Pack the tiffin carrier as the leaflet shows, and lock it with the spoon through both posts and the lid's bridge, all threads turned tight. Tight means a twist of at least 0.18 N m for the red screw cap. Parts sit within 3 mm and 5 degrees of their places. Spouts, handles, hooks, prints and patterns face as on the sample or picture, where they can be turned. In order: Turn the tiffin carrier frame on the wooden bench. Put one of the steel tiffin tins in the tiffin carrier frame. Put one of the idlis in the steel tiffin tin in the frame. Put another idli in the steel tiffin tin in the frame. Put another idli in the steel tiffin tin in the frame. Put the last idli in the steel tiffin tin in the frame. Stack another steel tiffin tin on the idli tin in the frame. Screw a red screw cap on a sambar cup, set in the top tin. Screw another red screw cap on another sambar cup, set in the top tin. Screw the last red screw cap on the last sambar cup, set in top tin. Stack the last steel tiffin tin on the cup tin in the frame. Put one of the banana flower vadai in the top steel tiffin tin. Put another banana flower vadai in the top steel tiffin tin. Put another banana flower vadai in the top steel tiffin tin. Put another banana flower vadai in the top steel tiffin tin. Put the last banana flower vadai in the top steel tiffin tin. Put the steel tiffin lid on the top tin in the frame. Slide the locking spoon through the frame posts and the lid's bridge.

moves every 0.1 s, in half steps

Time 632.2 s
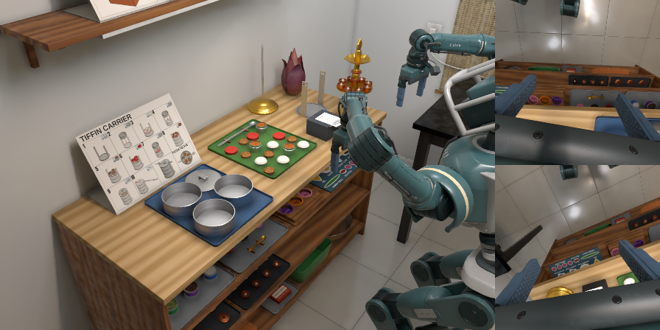C535 R641688621500600500423500437110e714646623 L576709552500600500422500437110e570646478

hold
hold
L494498502502500503500
L484498505506498505500
L472496506511498507500
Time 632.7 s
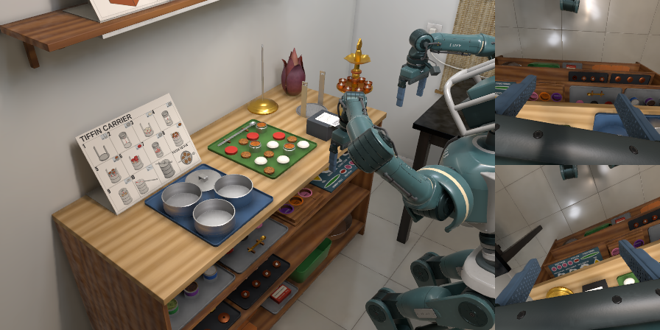C535 R641688621500600500423500437110e714646623 L573708553498600503423500437110e570647477

L462494509514498512500e505500481
L450490511518498517500e510498477
L441484513520496520500e509502473
L430480511524496522500e507508467
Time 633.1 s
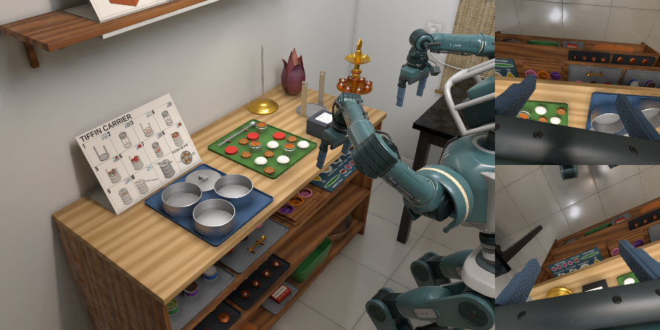C535 R641688621500600500423500437110e715646623 L562706556485598516424499435110e571647472

L420474511528498526500e509510463
L413466509529500531500e511512459
L410460504530500535500e511516456
L403452499531500537500e510520451
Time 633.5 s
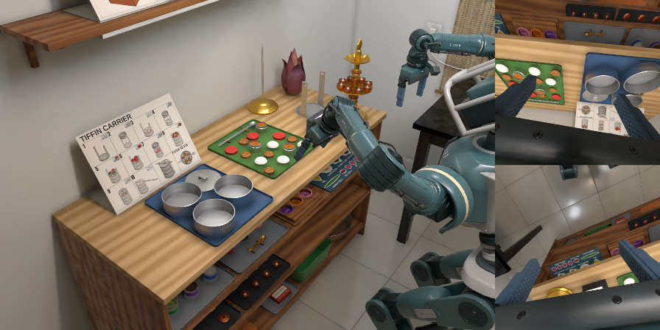C535 R641688621500600500423500437110e714647623 L546699557467588534425497434110e573650464

L402444495532502541500e510522451
L403438489530506545500e510526451
L408434485530508548500e509532450
L413432482528510549500e508538451
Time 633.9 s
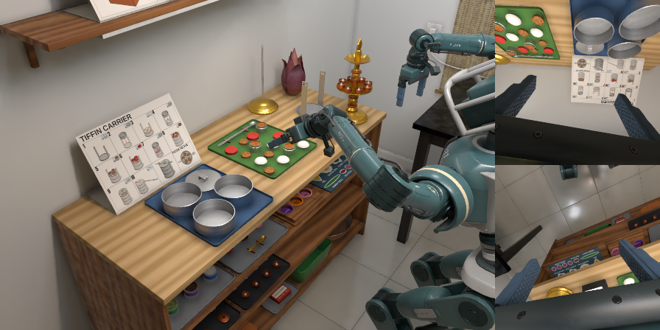C535 R641688621500600500423500437110e715646623 L523685554442560556424486436110e575656453

L423430479526512553500e506544452
L436432479521514557500e504548456
L452436481518518557500e502550460
L468444485514522557500e499554466
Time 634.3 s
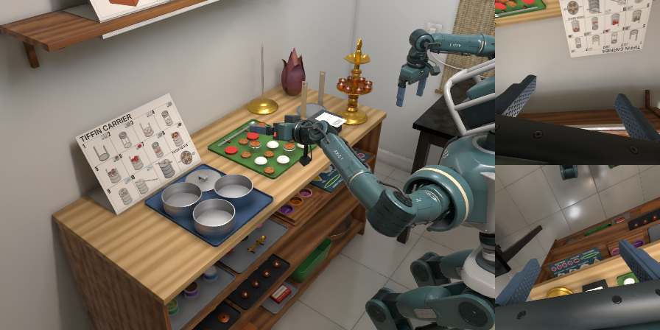C535 R641688621500600500423500437110e714647623 L511670550433524570427465442110e576666444

L483452491511524560500e494560469
L501462502507528561500e490562477
L519472511502530562500e487564483
L527478515502532562500e483562491
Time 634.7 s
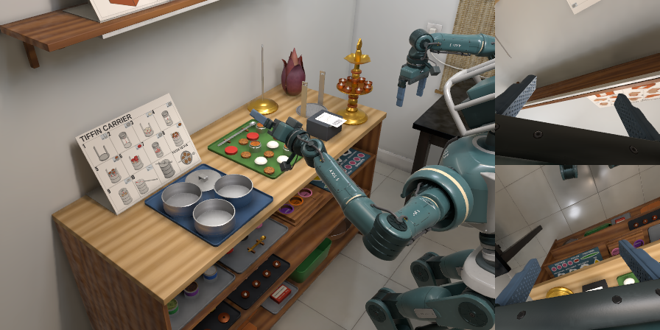C535 R641688621500600500423500437110e714647623 L512663551446492584438436455110e574678439

L531482517503534559500
L535494519500536556500
L542508525497538555500e471558515
L551526534492540555500e469554519
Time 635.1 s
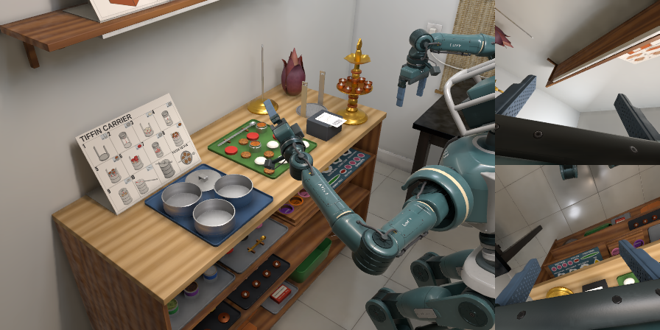C535 R641688621500600500423500437110e715647623 L520663555478477595460414470110e569691439

L559544540483540553500e465544527
L563562542479542554500e466532531
L562576541473542554500e467522536
L558590536466542551500
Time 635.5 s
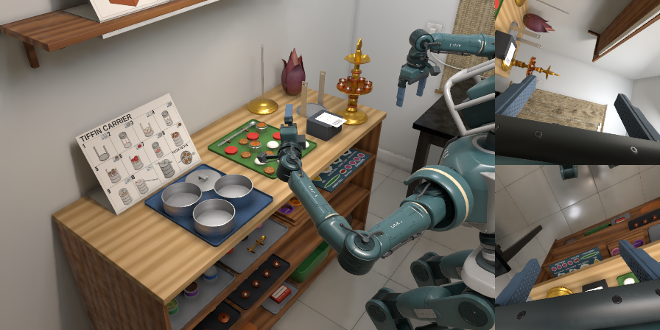C535 R641688621500600500423500437110e715646623 L533677564515492599492401494110e562698446

L553598530461540551500
Re500500500 L543604520458538550500e472504542
L532606508455538550500e476494541
Re499498498 L522612496448538553500e475482542
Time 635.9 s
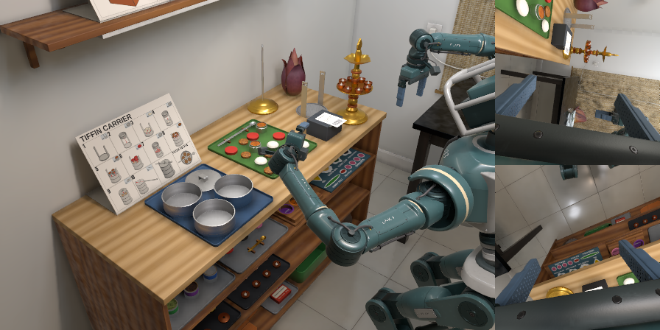C535 R641688621500600500423500437110e714646623 L541699567538532587530407521110e556700454

L503606485447532549500e481478540
L486588473449526542500e484478535
L476576463448522540500e486474534
L467562455448516538500e489474529
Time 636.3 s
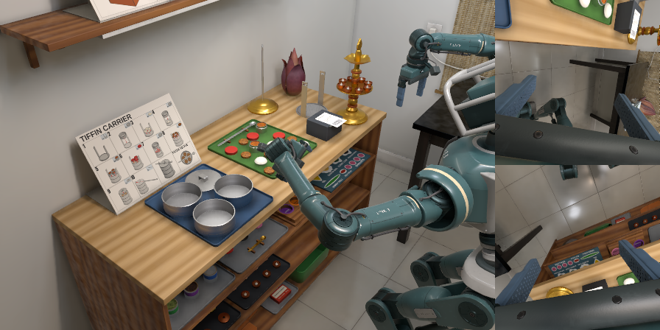C535 R641688621500600500423500437110e715646623 L538717561535572560561434544110e552695462

L458548449451512535500e493474523
L453534446453510531500e496468521
L454520444456506529500e498466520
L456510446460502526500e499470516
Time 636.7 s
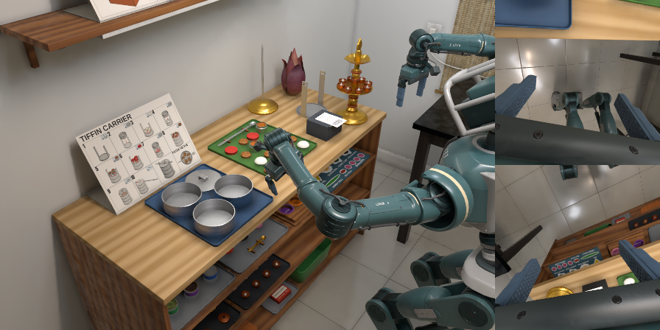C535 R641688621500600500423500437110e715646623 L529723550521592534575463555110e551688467

L458502449463500524500
L462494451468500520500
L467492457472498516500e502480509
L473490465478498514500e502482506
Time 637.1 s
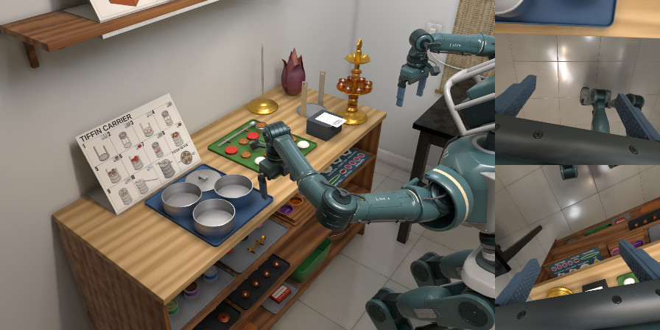C535 R641688621500600500423500437110e715646623 L520722539505600508578491562110e551684469

L480490470483498511500e502482506
L487492480488498507500e501490504
L491494489492498503500
L496498495497500502500
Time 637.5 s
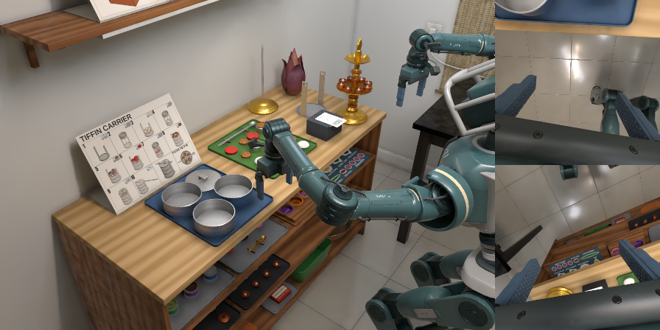C535 R641688621500600500423500437110e715646623 L518721535500600500578500563110e551681470

hold
hold
hold
R508506507500514500460
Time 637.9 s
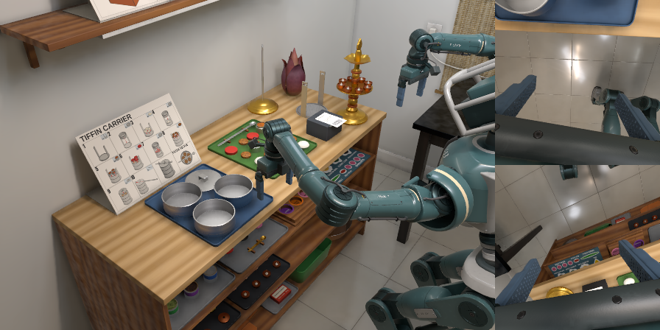C535 R641688621500600500422500437110e715646623 L518721535500600500578500563110e551682470

R517512512503530500460
R528518519504548502460
R533522523504560502460
R535526526505566504460
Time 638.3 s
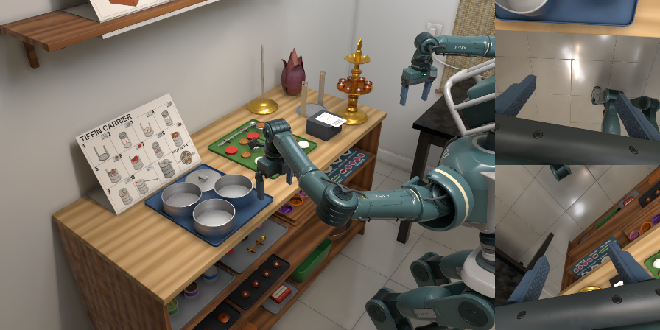C535 R647693625499600503404500471078e720647623 L518721535500600500578500563110e551682470

R536526527504568505460
R536526527504568505463e540522509
R536526527504568505500e538532516
R536526527504566505500e537532515
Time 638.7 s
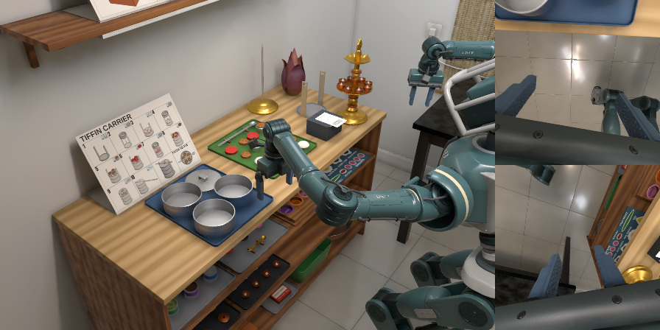C535 R654698630498600506401497515046e729652625 L518721535500600500578500563110e551682470

R536526527504566505500e537534515
R536526527503568508500
R536526527503568508500e539532508
R535524526503568508500e537536509
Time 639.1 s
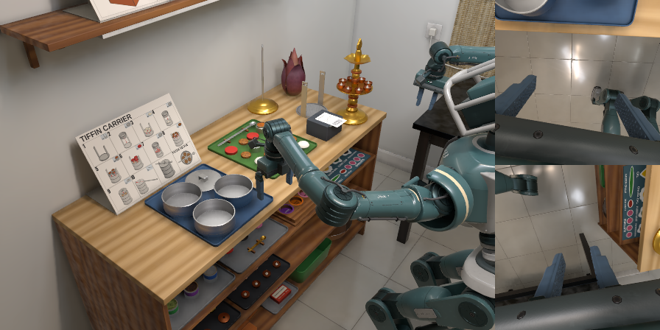C535 R663704637497599510424491565036e738658627 L518721535500600500578500563110e551682470

R536526527502568509500e536534505
R536528527502568509500e536536505
R536526527503566510500e534540504
R536526527503568510500
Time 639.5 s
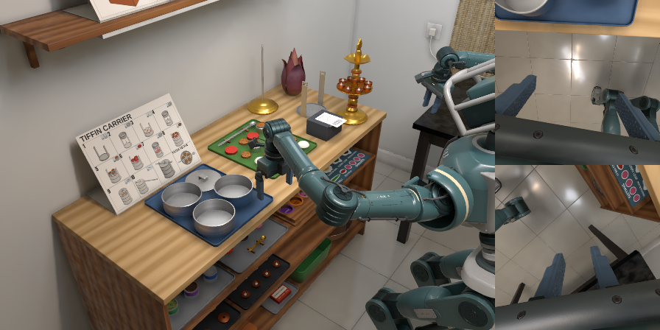C535 R669709642495599513460486591036e746667628 L518721535500600500578500563110e551682470

R536526527501568512500
R535524526501566512500e533544500
R538526526501566512500
R538526526501566512500
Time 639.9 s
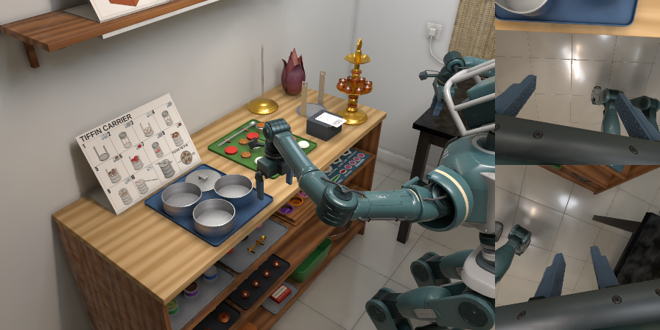C535 R678716648494598517515484598036e753676628 L518721535500600500578500563110e551682470

R536526527503568513500
R536526527501568514500
R536526527501566514500
R536526527501566514500
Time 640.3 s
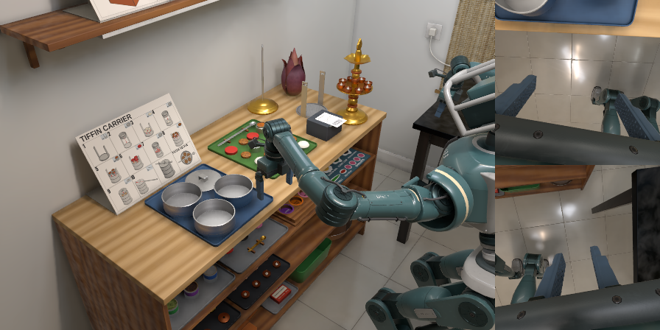C535 R685721653493598520556487582036e760685626 L518721535500600500578500563110e551682470

R536526527499566516500
R535526526499564516500
R534524524499562516500
R529518521500550513500
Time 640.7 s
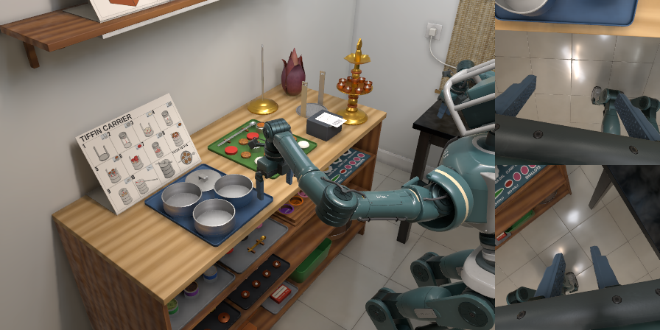C535 R694727660492597523591497542036e765694623 L518721535500600500578500563110e551682470

R521512514500536510500
R511506507501518504500
R502502503501506502500
hold
hold
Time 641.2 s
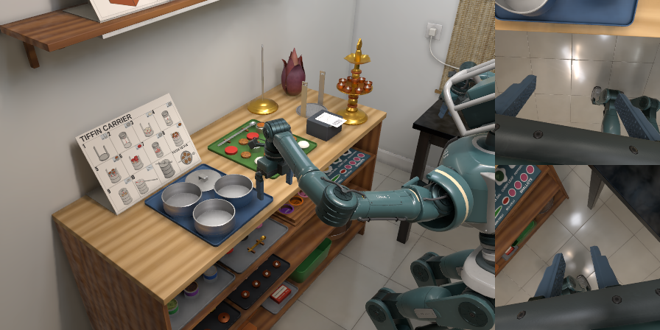C535 R696728661492597525595500530036e767697622 L518721535500600500578500563110e551682470

hold
R499490498e500488500 L500490500e500488500
R499474498e500472500 L500474500e500470500
R500458500e500458500 L500458500e501456502
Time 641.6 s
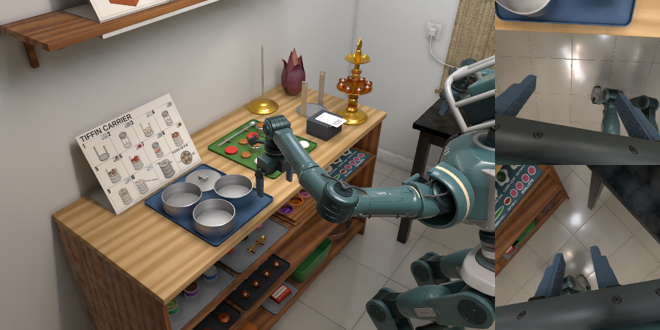C535 R695724661492597525595500530036e767694622 L518717535500600500578500563110e552679470

R500450500e498456501 L500450500e500456503
R500452500e498458501 L500452500e500458503
R502460499e500460500 L500460500e498460501
R500462500e500458500 L500460500e500458500
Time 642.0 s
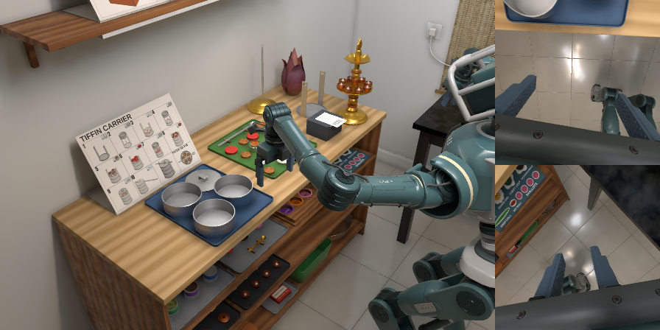C535 R695715661492597525595500530036e766685622 L518708535500600500578500563110e552670470

R500468500e502462499 L500468500e499462498
R500482500e502476499 L500482500e499476498
L500496500
hold
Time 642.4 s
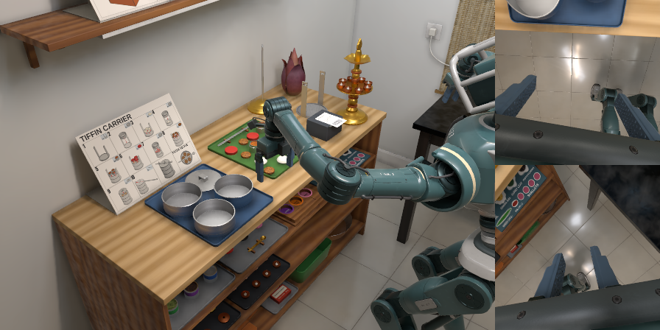C535 R696711661492597525595500530036e767680622 L518704535500600500578500563110e551664470

hold
hold
hold
B504502504
B512505513
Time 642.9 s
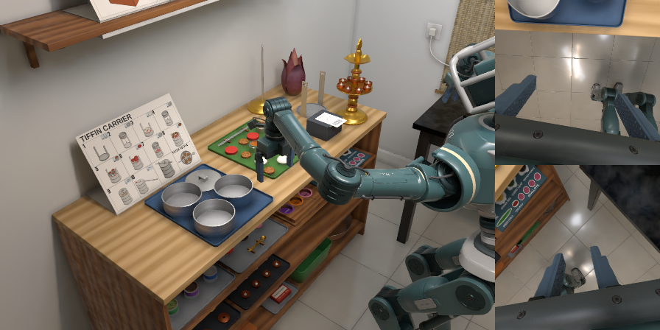C535 R695711661492597525595500531036e766680622 L518703535500600500578500563110e551664470

B522510524
B532515534
B541520543
B548524551
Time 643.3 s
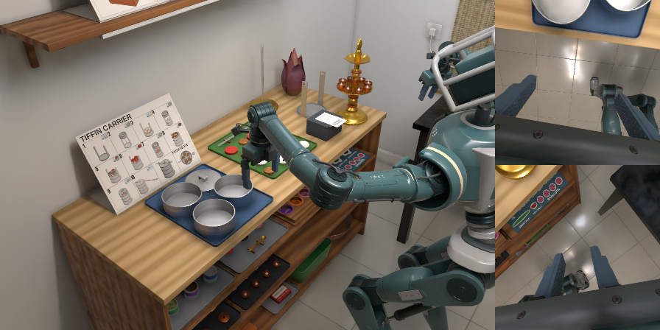C535 R674711667490597524593500538036e743680636 L507703527500600500573500569110e544664464

B553527557
B557529561
B560531565
B560531565
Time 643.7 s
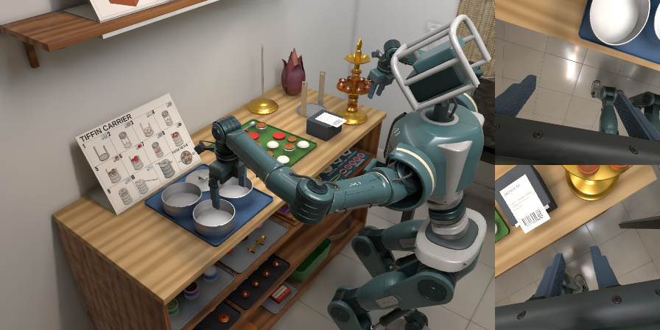C535 R617711675486597521583500556036e696680657 L481703505500600500558500582110e531664452

B559530564
B556529561
B552527557
B545523550
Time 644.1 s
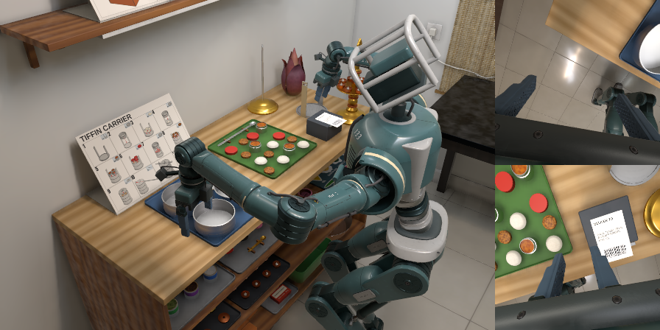C535 R564711672482597518572500570036e646680668 L462704480500600500542500591110e521664436

B539519543
B531514533
B522510523
B511505512
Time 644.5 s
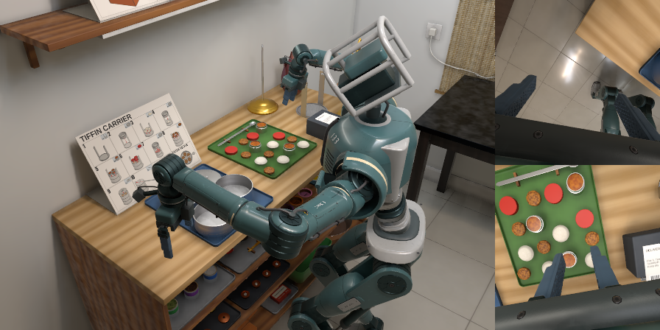C535 R537711666480597517564500576036e616680671 L454704465500600500532500595110e517664427

hold
hold
hold
hold
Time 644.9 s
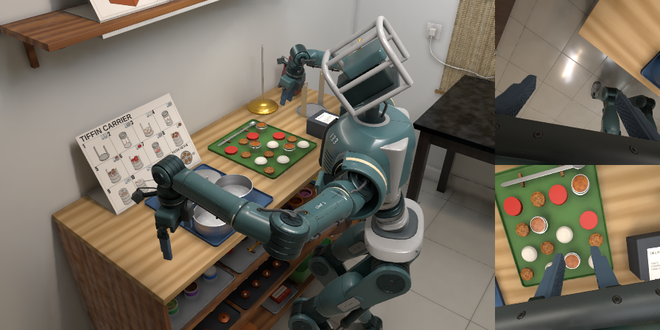C535 R534711665480597516563500577036e615680671 L453703463500600500531500595110e517664427

hold
hold
R509500521
R519500544
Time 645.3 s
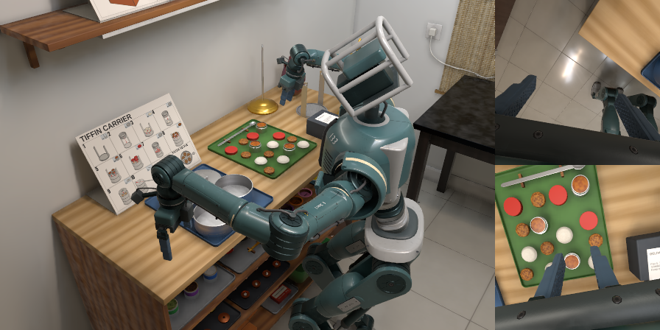C535 R534711666480597516563500577036e616681671 L453704463500600500531500595110e517664427

R528500569
R535500587
R539500596
R540500598
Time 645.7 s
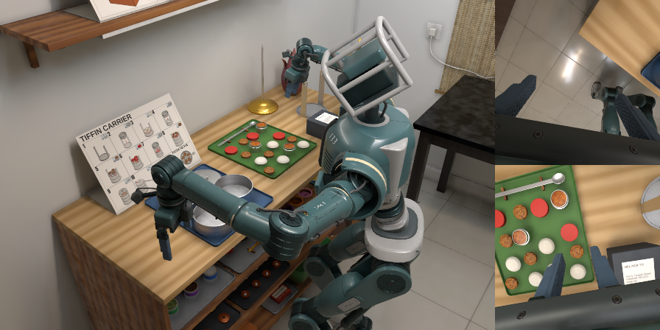C535 R541711684480597516563501577036e621687669 L453704463500600500531500595110e517664427

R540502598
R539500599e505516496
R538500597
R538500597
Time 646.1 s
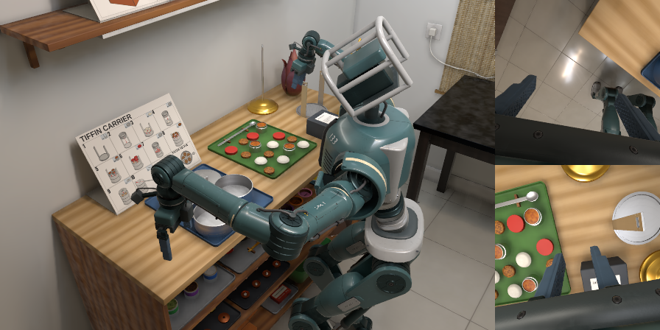C535 R550711705480597516563501578036e623690668 L453704463500600500531500595110e517664427

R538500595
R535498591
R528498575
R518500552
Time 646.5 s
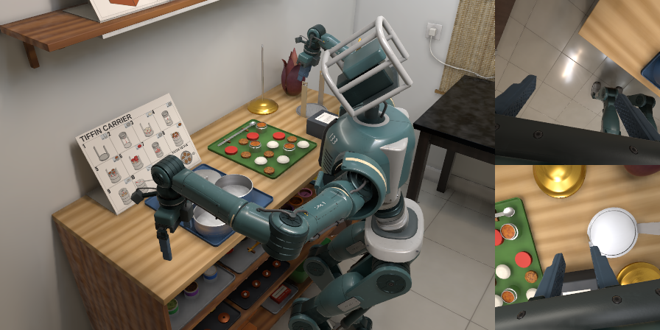C535 R557711723480597516563501577036e621687669 L453703463500600500531500595110e517664427

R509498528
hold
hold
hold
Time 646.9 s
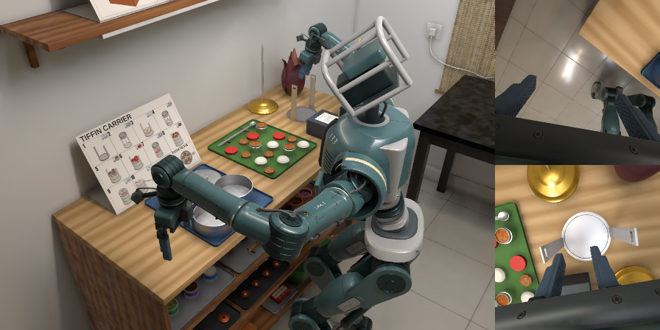C535 R559711727480597516563500577036e620685670 L453703463500600500531500595110e517664427

R487502490
R474504480
R460504468
R453502463499502498500
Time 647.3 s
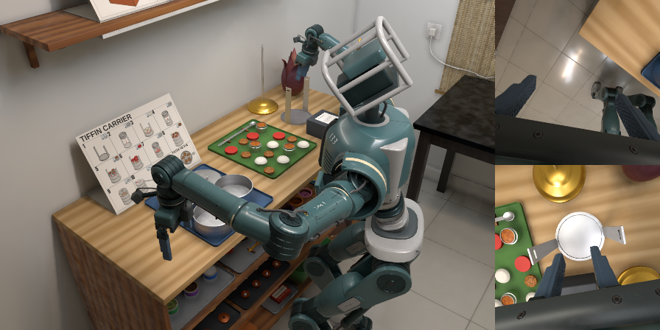C535 R554712723480597517563500577036e619685670 L453703463500600500531500595110e517664427

R457502465
R470502475
R485502487500500500500
hold
